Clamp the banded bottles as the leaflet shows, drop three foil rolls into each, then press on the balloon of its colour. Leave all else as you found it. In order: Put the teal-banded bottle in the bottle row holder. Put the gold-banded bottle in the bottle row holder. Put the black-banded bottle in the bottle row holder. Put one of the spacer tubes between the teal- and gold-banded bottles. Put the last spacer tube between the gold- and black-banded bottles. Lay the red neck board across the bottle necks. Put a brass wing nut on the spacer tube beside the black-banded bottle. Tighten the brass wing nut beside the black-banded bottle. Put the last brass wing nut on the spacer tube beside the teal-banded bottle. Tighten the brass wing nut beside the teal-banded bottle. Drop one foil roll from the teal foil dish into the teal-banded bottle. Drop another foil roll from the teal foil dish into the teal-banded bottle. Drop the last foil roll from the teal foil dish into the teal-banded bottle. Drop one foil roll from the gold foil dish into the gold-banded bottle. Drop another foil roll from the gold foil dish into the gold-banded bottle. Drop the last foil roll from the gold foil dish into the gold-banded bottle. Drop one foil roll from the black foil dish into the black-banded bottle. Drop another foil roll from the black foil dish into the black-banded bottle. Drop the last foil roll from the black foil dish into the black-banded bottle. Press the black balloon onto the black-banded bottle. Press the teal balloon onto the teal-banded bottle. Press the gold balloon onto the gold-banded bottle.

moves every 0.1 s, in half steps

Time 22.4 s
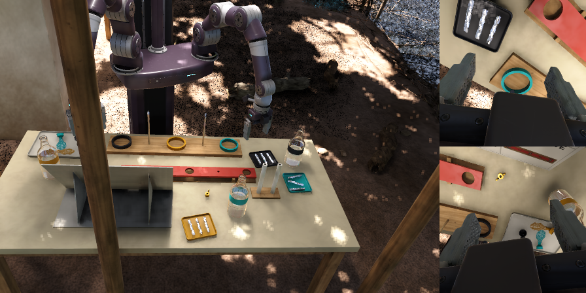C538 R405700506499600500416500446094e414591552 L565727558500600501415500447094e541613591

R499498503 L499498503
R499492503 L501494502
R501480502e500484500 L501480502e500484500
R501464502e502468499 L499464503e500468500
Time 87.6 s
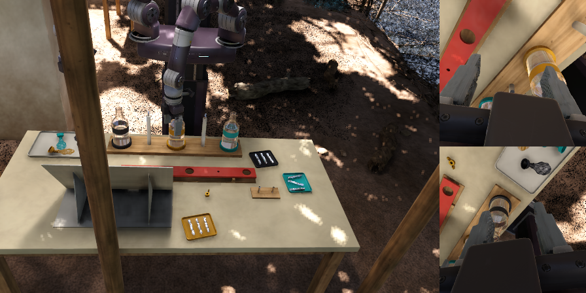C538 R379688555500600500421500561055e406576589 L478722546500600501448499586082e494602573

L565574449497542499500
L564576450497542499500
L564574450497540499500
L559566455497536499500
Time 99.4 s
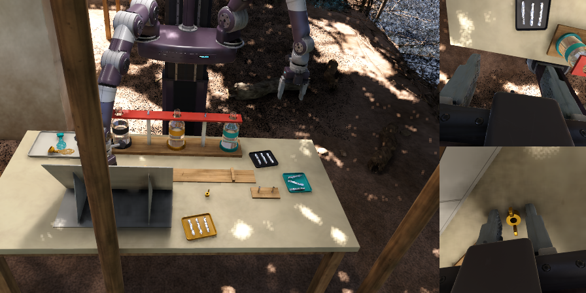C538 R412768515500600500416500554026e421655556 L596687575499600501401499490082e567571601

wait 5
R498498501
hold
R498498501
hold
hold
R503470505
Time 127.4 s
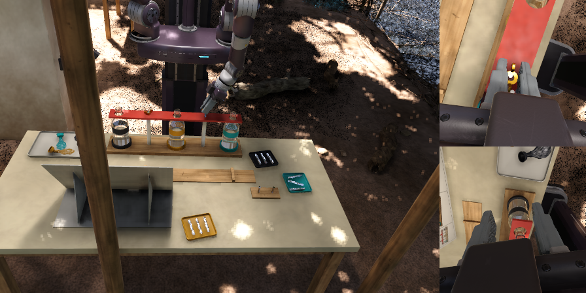C538 R380687555500600500458500591050e404572586 L506715578452587487474500597017e536596574

hold
hold
L504502502
L503506501
L501508502
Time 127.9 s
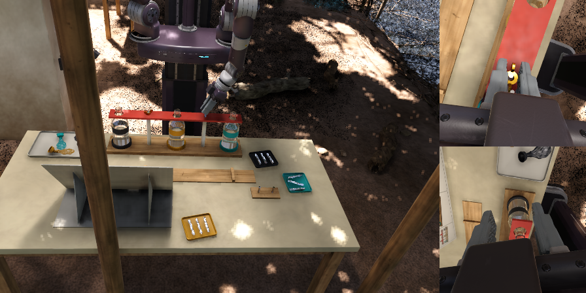C538 R380687555500600500458500591050e404572586 L506715578452587487474500597017e536597574

L501508502
L501508502
L501508502
L502508503
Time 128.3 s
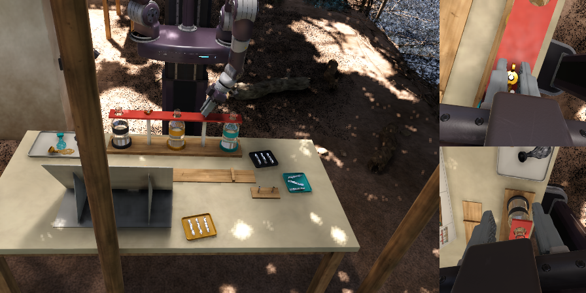C538 R380687555500600500458500591050e404572586 L506717578452587487474500597017e536599573

L502508503
L502506503502500499500
L501498502500500500500
hold
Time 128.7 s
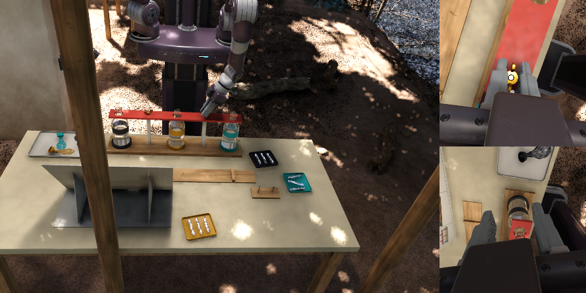C538 R380687555500600500458500591050e404572586 L506718578452587487474500597017e536600573

hold
hold
hold
hold
L503498501500500500533
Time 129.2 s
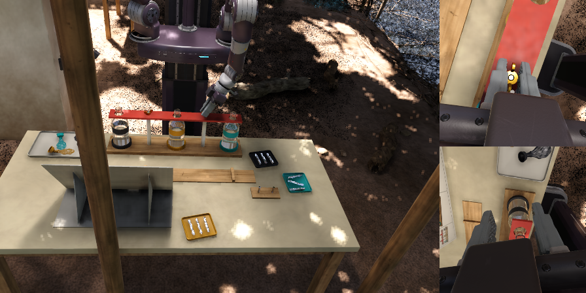C538 R380687555500600500458500591050e404572586 L506718578452587487474500597017e536600573

hold
hold
L502500503
hold
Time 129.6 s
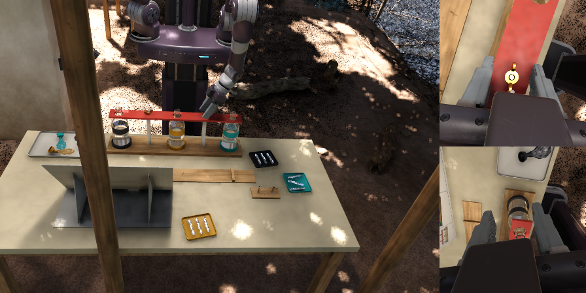C538 R380687555500600500458500591050e404572586 L506719578452587487474500597050e536600573

hold
L504498502502498487500
L507498500503496473500
L506500503503496466500
